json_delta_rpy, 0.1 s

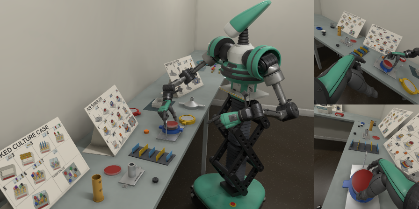R 509 3 78, -19 38 -91, 91 42 -2, 59, tips 15 -4 125, 15 93 125, 6 45 62, -10 42 56, -22 42 51. L 378 290 181, 0 -82 -57, -100 0 0, 68, tips 15 9 124, 15 -103 124, 6 -44 74, -10 -40 66, -21 -39 60. Base. Camera 1244 1450 828, -38 -85 -36, -91 41 -1

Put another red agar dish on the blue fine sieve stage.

{"right": {"position": {"x": 0.1, "y": -1.0, "z": -2.0}, "grip": 0.46}, "left": {"grip": 0.71}}
